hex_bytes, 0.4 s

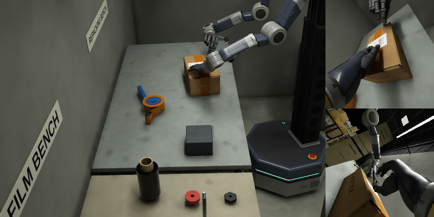R 185 961 1950, -30 50 -81, 26 -78 -57, 35, tips 15 22 125, 24 71 125, 6 71 125, -10 40 66, -21 40 60. L 133 1034 1766, -7 99 14, 35 16 -92, 30, tips 56 -104 75, 27 -143 97, 5 -155 100, -18 -144 97, -39 -121 88. Base. Camera 1113, -4 56 83, 100 8 0

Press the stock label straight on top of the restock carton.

6C689B46A7D984D7D04EF7FE7578018018A98018018AF8018008008008008008008146477288047FF7BECB58008008008017D07D27FF80780D7FF7F67FD7F37F87FA803802803
